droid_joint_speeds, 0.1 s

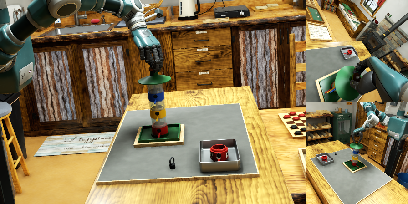R joints 123 10 -119 86 -86 92 -57, 583 -18 269, 0 0 -100, 56 -83 0, 20, tips 20 29 124, 24 62 125, 6 66 125, -10 43 56, -22 42 51. Torso joints 729. Base. Camera 790 -1611 644, -13 95 -30, 99 11 -10

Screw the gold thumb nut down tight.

[-0.07, -0.17, -0.03, -0.33, 0.25, 0.31, 0.44, 1.00, 0.000, 0.000, 0.000, 0.000, 0.000, 0.000, 0.000, 0.000, 0.000, 0.000, 0.000, 0.000, 0.000, 0.000, 0.000, 0.000, 0.000, 0.000, 0.00]
